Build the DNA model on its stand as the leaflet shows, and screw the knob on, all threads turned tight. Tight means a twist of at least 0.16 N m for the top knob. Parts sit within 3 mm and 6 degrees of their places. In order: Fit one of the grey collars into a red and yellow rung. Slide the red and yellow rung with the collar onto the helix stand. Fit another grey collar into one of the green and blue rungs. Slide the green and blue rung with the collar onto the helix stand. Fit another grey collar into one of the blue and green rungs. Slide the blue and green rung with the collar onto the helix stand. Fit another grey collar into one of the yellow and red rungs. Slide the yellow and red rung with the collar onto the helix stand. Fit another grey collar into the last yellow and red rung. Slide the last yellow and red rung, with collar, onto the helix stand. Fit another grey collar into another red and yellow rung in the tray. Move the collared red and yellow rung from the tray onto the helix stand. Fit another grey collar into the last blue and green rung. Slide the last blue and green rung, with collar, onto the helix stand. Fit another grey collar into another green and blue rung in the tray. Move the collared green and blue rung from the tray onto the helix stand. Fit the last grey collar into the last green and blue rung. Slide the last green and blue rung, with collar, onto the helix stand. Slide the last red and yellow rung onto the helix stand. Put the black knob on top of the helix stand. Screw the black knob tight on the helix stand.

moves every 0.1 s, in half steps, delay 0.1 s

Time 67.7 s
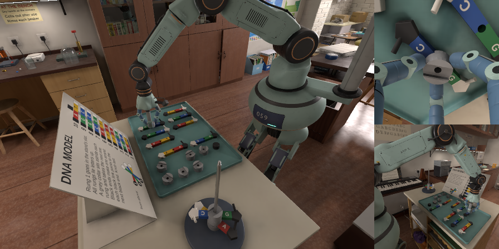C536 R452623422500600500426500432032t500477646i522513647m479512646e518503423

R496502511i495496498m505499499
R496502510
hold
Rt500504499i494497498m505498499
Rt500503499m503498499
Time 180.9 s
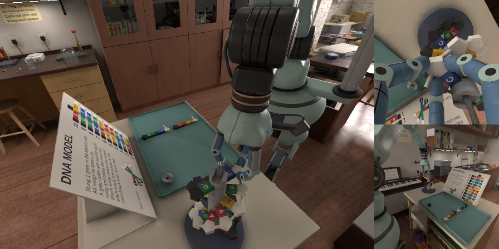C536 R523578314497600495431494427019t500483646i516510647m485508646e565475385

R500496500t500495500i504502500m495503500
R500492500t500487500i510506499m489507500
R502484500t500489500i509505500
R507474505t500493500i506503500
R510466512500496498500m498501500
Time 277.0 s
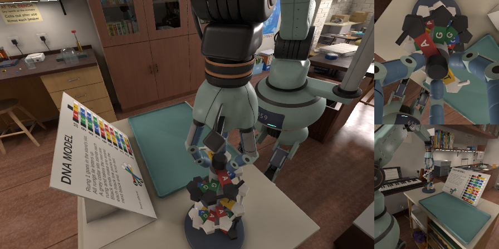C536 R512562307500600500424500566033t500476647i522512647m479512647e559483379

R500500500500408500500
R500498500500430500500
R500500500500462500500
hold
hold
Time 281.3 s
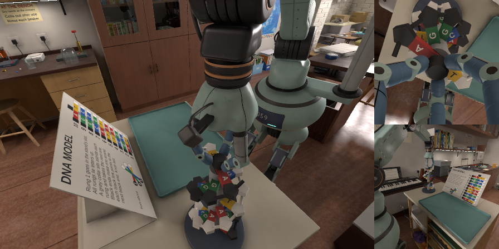C536 R512563307500600500460500592022t500481646i517508646m485511646e559483379

hold
hold
R500500500500516500500
R500500500500530500500i476495488m514482489
R500500500500522500500
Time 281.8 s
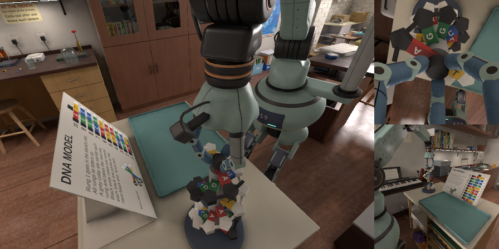C536 R512563307500600500473500596022t500481646i518508646m485511646e559483379

hold
R500500500500504500500i475496488
hold
hold
R500500500500516500500t501515493i475497488m513481489
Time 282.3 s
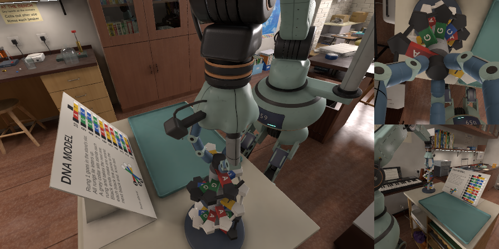C536 R512563307500600500483500598022t500481646i518508646m485511646e559483379

R500500500500530500500
R500500500500524500500t501515493i474498488m513480489
hold
hold
R500500500500516500500t501515493i474499488m513480489
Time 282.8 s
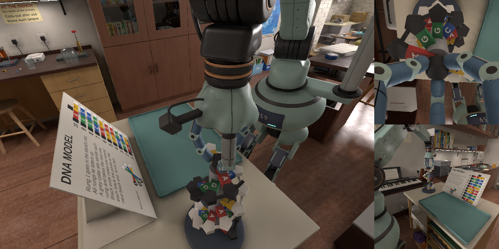C536 R512563307500600500496500600021t500482646i518507646m484511646e559483379

R500500500500530500500
R500500500500524500500
Rt501515493i473500487m513479488
hold
hold
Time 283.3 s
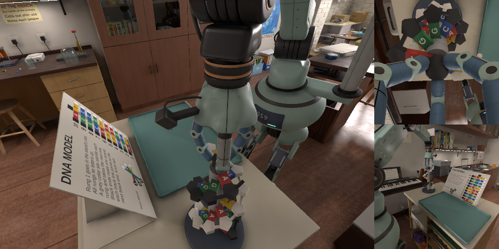C536 R512563307500600500510500599021t500482646i518507646m484511646e559483379

R502500500500518500500
R502500500500530500500t501515493i473501487m512478488
R500500502500522500500
Rt501514493m516491491
Rt501512494i475494487m517503496
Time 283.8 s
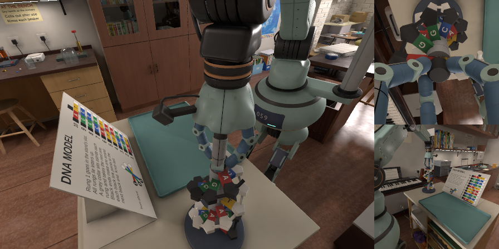C536 R512563307500600499524501597018t500486645i514513646m484492640e559483379

Rt501508495i478488486m510513502
R506502503502502500500t501507497i481484487m508516504
Rt500503498i490492494m504507502
R506502503t500499500i499501500m500500499
R506500503t500498500i501502500m498501500
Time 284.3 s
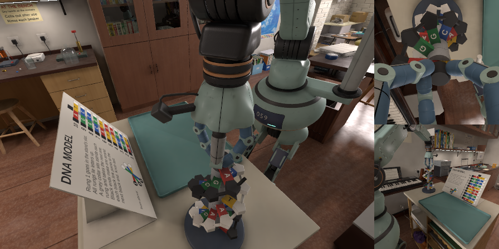C536 R511562307499600499525501597015t500488643i512514645m489489638e559483379

Rt500497500i503503500m496503501
R506496501t500490500i509505500m489510504
R504492501t500480500i520507500m478522507
R502484502t500476501i518504501m479523507
R502476502t500486501i511501500m488518504
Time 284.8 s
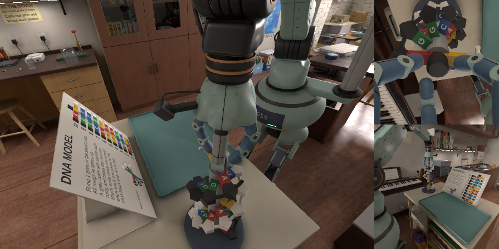C536 R512561307500600500525500597043t500470645i526520646m474502643e560483379

R502468511t500497501m497511502
R508464522i501498500m501506501
R514462539
R519464556
R523468569m500501500
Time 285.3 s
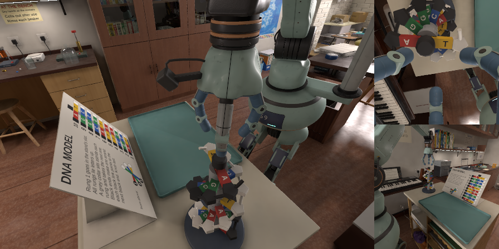C536 R514553312499600500525500597059t500462646i533519646m467518646e562477385

R524470573
R524472571
R523474565
R517480552
R511488532
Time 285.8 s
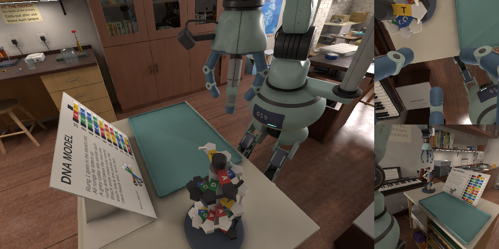C536 R521544332499600499525501597059t500462646i533519646m467519646e571463401

R505494517
R503498507
hold
hold
hold
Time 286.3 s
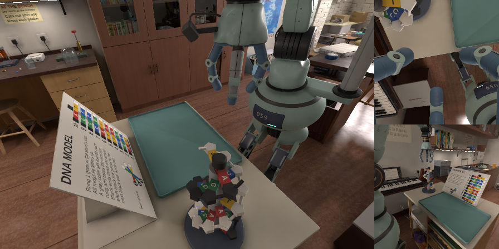C536 R522543336500600500525500597059t500462646i533519646m467519646e573461405

hold
hold
hold
hold
hold
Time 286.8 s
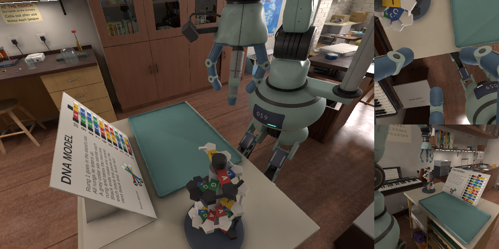C536 R522543336500600500525500597059t500462646i533519646m467519646e573461405

done
